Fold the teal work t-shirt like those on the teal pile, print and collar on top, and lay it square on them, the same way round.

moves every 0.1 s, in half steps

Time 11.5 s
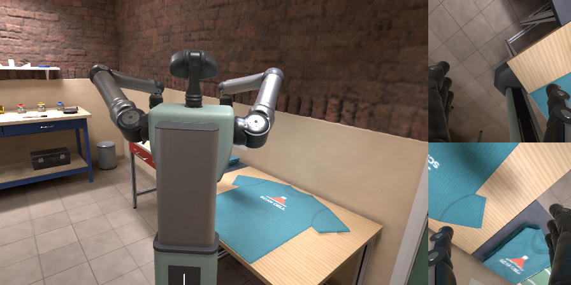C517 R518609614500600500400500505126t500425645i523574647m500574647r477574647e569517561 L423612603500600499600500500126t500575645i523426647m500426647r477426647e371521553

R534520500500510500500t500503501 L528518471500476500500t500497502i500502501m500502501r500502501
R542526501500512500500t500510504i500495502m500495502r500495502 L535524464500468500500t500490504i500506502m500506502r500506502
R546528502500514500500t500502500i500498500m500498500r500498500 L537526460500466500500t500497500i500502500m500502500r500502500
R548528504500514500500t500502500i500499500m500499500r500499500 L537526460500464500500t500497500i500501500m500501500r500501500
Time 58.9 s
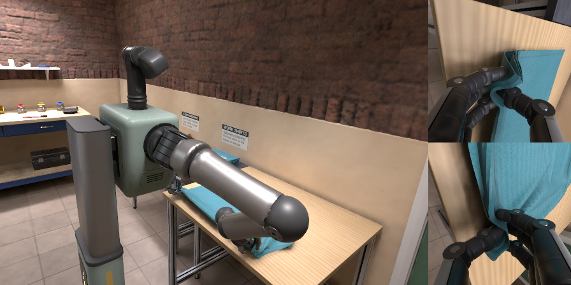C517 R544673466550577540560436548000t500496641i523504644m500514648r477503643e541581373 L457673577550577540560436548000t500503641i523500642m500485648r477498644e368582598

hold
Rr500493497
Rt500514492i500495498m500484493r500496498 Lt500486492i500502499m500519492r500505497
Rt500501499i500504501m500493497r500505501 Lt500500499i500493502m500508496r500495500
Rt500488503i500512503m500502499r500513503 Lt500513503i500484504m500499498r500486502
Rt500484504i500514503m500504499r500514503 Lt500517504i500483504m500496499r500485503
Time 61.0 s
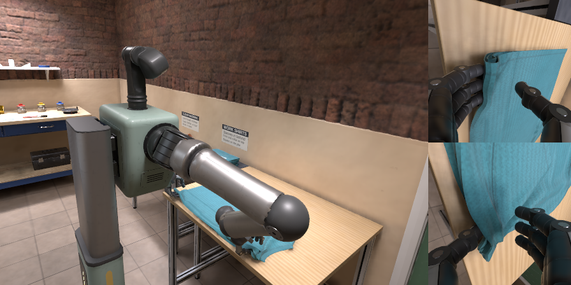C517 R543673466548579539562438549043t500469645i523529647m500529647r477529647e541580372 L457673576549578538562438548043t500531645i523471647m500470647r477471647e367580598

R493496496490500512500t500494500i500506500m500506500r500506500 L494494494490500512500t500506500i500494500m500494500r500494500
R493494496490500512500t500496500i500503500m500503500r500503500 L494494497491500514500t500503500i500497500m500498500r500497500
R499490493488500514500i500502500m500502500r500502500 L493490501488500514500t500502500m500498500r500498500
R502488490487500518500t500496500i500504500m500504500r500504500 L491486505485500517500t500504500i500496500m500497500r500496500
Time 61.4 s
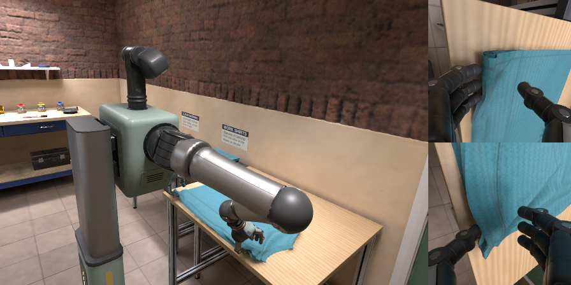C517 R543672466541585533567447553050t500465645i523533647m500533647r477533646e543576374 L456672576542585532567447552050t500534645i523467647m500467647r477467647e368575599

R506480483484500518500t500495500i500505500m500505500r500505500 L487480510485500519500t500506500i500495500m500495500r500495500e541478519
R512472478483500519500r500505500 L483470517487500521500t500505500e534474515
R513462479483500519500 L483462519485500522500e527474511
R513452488483502519500 L493454515484500521500e529476511
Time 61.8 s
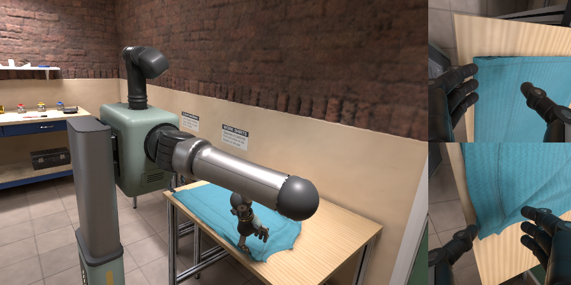C517 R545666462529593523573463558058t500461645i523537647m500537647r477537646e547571378 L453666579529593522574463557059t500539645i523463647m500463647r477463647e373570601

R514448500484502518500i500501500e525464537 L505448514485498519500e543474517
R521448513487500515500e526458542 L518446516488498517500e549466517
R529448522488500514500 L528448521490500515500
R533452526488500514500 L533452523491502514500
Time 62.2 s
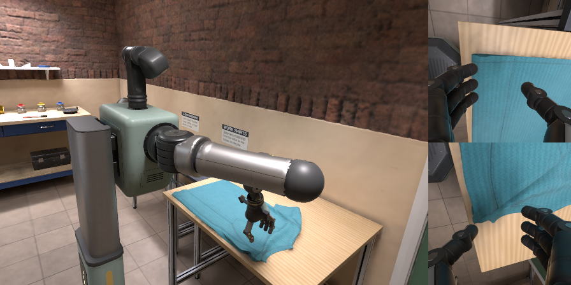C517 R550655464518597514577477560059t500461645i523538647m500538647r477538646e551563386 L456655583517598513577478560059t500539645i523462647m500462647r477462647e381563604

R535456528490500512500 L538454525490500512500
R539458532491498511500e519460549 L542458527491500511500e552462511
R539464535493498510500e517448553 L543464528493500510500e556450507
R540468536493500507500e516452557 L547466529494500508500e561444503
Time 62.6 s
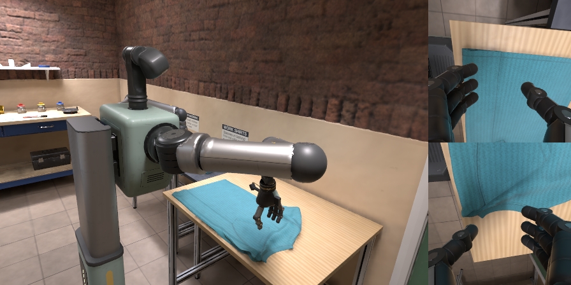C517 R558646471509599507578488562059t500461645i523538647m500538647r477538646e555555396 L465646589509599507578489561059t500539645i523462647m500462647r477462647e391555606

R539472541494500506500e514464556 L549472528496500507500e561452500
R539474543496500507500e513462560 L552474525494500506500e562464496
R539478543496500507500e510468562 L553478524494500506500e564466495
R540482545496500504500e508480564 L553482524497500506500e570468492
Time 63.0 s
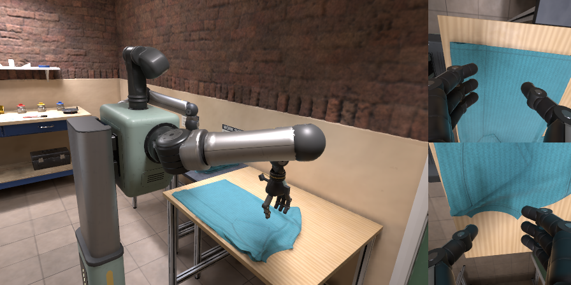C517 R566641480504600503579495562059t500461645i523538647m500538647r477538646e558547408 L476640595504600502579496562059t500539645i523462647m500462647r477462647e404546605

R536486543496500504500e508486564 L550486524497500506500e565476490
R529492533e503482555 L542492518
R519496523499500501500e499478540 L528494512499500501500
R507496510 L510496504
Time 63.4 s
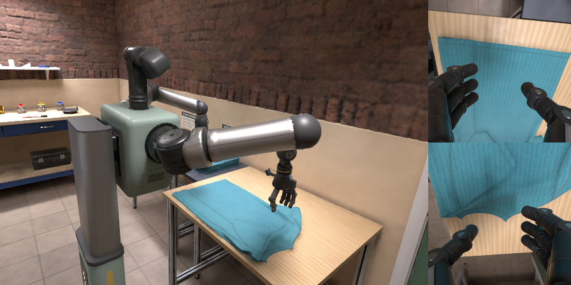C517 R573639488501600500579499562059t500461645i523538647m500538647r477538646e558542419 L486639599501600500579500562059t500539645i523462647m500462647r477462647e415543604

R499496501500500500500 L500498500500500500500
L497498497
hold
hold
